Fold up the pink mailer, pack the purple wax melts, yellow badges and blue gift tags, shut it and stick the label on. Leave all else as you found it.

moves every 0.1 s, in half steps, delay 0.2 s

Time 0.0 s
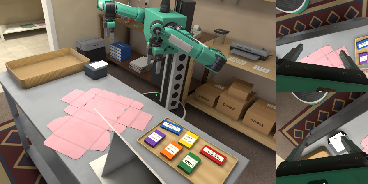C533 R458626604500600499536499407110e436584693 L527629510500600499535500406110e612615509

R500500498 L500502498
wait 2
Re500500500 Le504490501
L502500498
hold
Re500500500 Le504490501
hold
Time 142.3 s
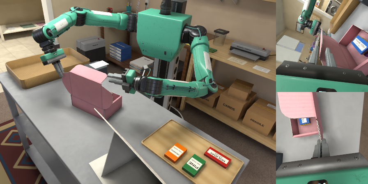C533 R410636485537590477448500415002e409586588 L475621461409508540517597519021e599643487

L527500473415558504507e435402480
L524504467413558504500e436396485
L517508462413558504506e434400496
L508516464413558504500e433410500
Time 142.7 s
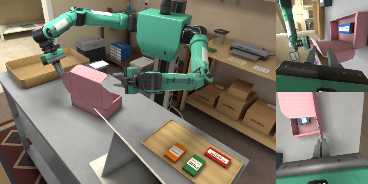C533 R410636485537590477448500415002e409586588 L481621455429538560508588454034e587628482

L497520464413558502507e443422509
L491526465413556502500e461442507
L488526466417554503503e485460505
L489522472431546503500e496476501
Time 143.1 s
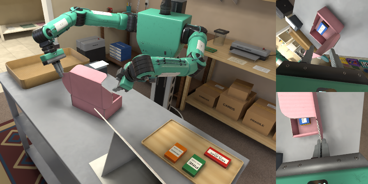C533 R410636485537590477448500415002e409586588 L482624447455577545471536411047e572606483

L492514479452532503500
L494510489474516501500
hold
L498504498500500500500
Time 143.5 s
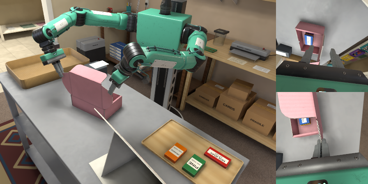C533 R410636485537590477448500415002e409586588 L481627443462590523448501414050e573603483

hold
hold
L496512501
L491522504500500500485
L485534507
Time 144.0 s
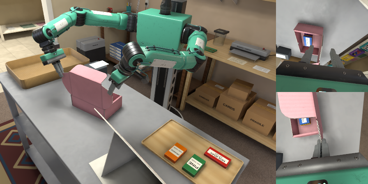C533 R410636485537590477448500415002e409586588 L480628443462590523448501414050e572603483

L481542508502498500480
L483538505
L488528502500500500474
L496516501
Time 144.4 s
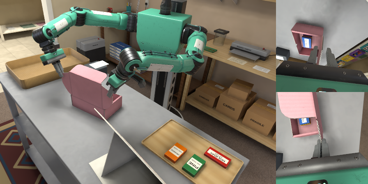C533 R410636485537590477448500415002e409586588 L477635445462590524449501414026e571606483

hold
hold
R500506498500502500500 L500504498500496500500
R503506504500514500500 L501504504500484500500
